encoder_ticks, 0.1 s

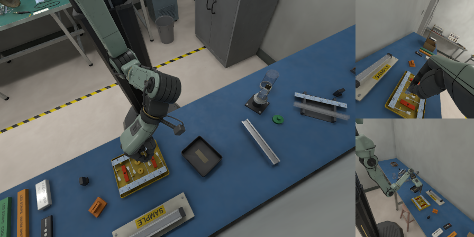R joints -25 11 109 -45 -110 85, 562 65 157, 20 -1 -98, 24 -97 6, 0, tips 19 48 148, 23 61 150, 8 54 76, -14 51 68. Torso joints 713. Camera 736 188 689, -48 2 -88, 22 97 -9
1761,2170,3286,1531,793,3014,0,19,48,148,23,61,150,8,54,76,-14,51,68,713

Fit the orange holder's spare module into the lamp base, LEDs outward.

1695,2150,3326,1544,802,2973,0,24,75,136,27,35,138,8,54,75,-14,52,68,713
